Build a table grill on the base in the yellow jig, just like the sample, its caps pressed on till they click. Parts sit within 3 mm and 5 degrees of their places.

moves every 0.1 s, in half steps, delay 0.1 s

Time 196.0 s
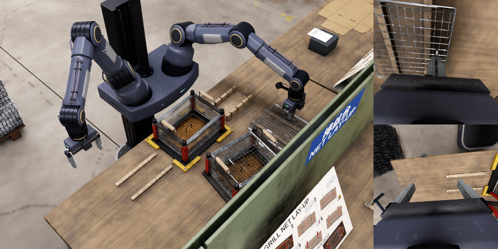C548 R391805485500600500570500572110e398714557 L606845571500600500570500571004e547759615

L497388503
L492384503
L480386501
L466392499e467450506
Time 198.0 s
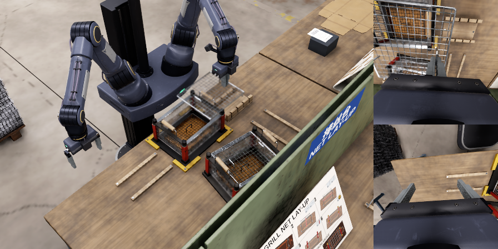C548 R391805485500600500570500572110e398714556 L521789564501600500571500570004e500711638

L413546497499502502500
L434570499
L461580501
L482576501
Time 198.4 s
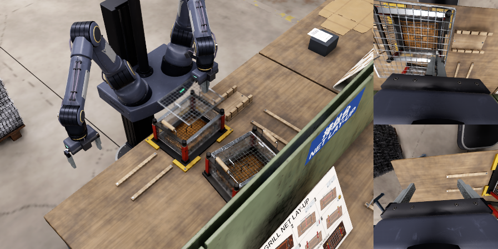C548 R391805485500600500570500572110e398714556 L504800563501600500572499570004e494712634

L493564501499498502500
L497544503500496500500
L498528504
L501516503497498501500
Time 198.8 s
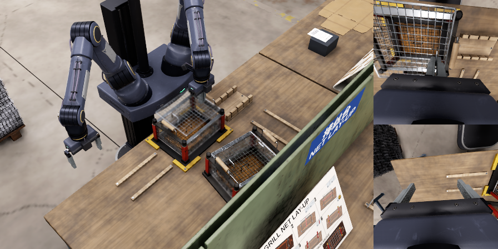C548 R391805485500600500570500572110e398714557 L503813563501600501570499571004e494714629

L501508503
hold
hold
hold
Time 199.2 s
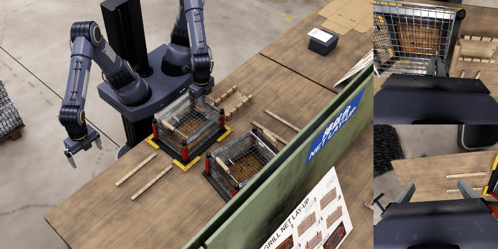C548 R391805485500600500570500572110e398714557 L503815563500600500570500572004e494714628

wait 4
L501502503499500502500
L501506503
L501510503499498502500
L499514502499498502500
